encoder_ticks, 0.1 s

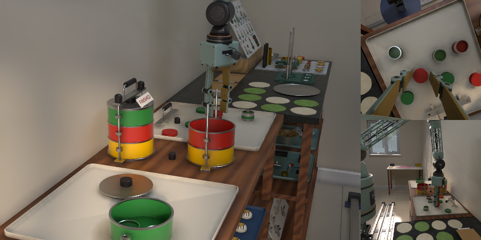R joints 1 50 120 -1 9 30, 680 -13 54, 0 0 -100, 50 87 0, 63. Torso joints 222. Camera 265 1656 573, 30 -90 -31, -95 -32 2
2060,2622,3416,2039,2154,2385,63,222

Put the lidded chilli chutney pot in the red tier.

2060,2622,3415,2040,2155,2385,44,222
